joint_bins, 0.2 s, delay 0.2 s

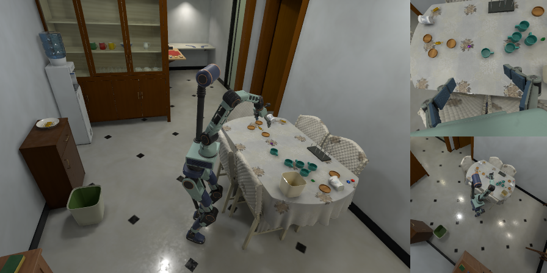R joints 25 20 80 109 -31 40 21, 421 371 1135, 33 37 -87, 74 -68 -1, 127. Torso joints 366. Base. Camera 269 -1331 2031, -17 82 -55, 97 24 6

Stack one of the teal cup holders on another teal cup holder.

107 161 109 109 108 127 112 209 128 128 128 128
